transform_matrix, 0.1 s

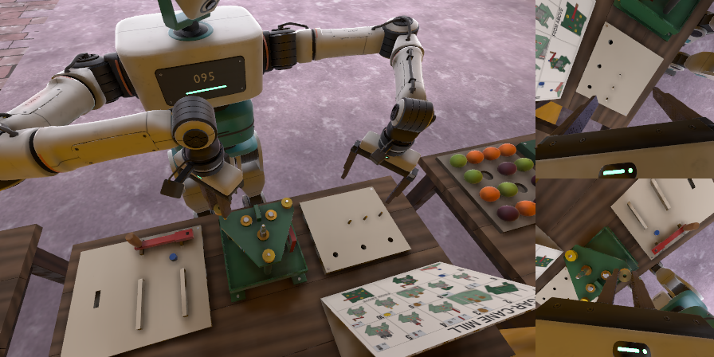R 393 -48 259, 0 0 -100, -81 -59 0, 29. L 426 371 189, 0 0 -100, -85 -53 0, 128. Base. Camera 688 -46 760, -54 22 -81, 35 94 2
right matrix: 0.590 -0.807 0.000 0.393 -0.807 -0.590 0.000 -0.048 0.000 0.000 -1.000 0.259; gripper: 0.029
left matrix: 0.534 -0.846 -0.001 0.426 -0.846 -0.534 0.001 0.371 -0.001 0.000 -1.000 0.189; gripper: 0.128
base: 0.000 0.000 0.000

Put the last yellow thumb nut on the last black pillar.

right matrix: 0.589 -0.808 0.000 0.393 -0.808 -0.589 0.000 -0.048 0.000 0.000 -1.000 0.255; gripper: 0.000
left matrix: 0.534 -0.845 -0.001 0.426 -0.845 -0.534 0.001 0.371 -0.001 0.000 -1.000 0.189
